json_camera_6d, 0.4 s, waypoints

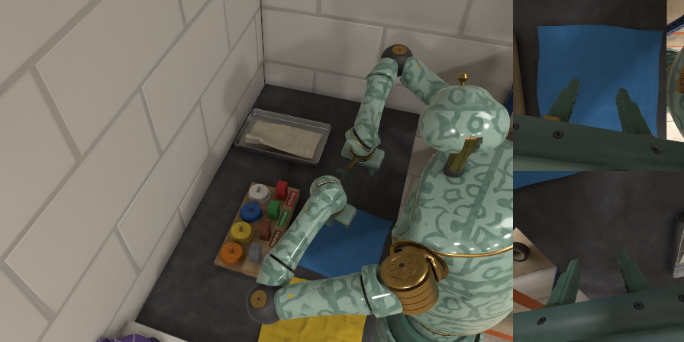R 321 -10 1402, 20 37 91, -89 -32 33, 49. L 227 131 1292, 27 36 89, 81 43 -41, 50. Base. Camera 1987, -5 -64 -77
{"right": {"position": [0.321, -0.010, 1.402], "rotation": [-0.415, 0.871, -0.262, -0.887, -0.323, 0.331], "gripper": 0.049}, "left": {"position": [0.227, 0.131, 1.292], "rotation": [0.528, -0.832, 0.172, 0.805, 0.426, -0.412], "gripper": 0.050}, "base": [0.000, 0.000, 0.000]}

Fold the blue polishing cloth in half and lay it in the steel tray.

{"right": {"position": [0.364, 0.012, 1.390], "rotation": [-0.585, 0.791, -0.178, -0.764, -0.464, 0.448], "gripper": 0.049}, "left": {"position": [0.226, 0.141, 1.290], "rotation": [0.573, -0.808, 0.135, 0.764, 0.468, -0.444], "gripper": 0.050}, "base": [0.000, 0.000, 0.000]}
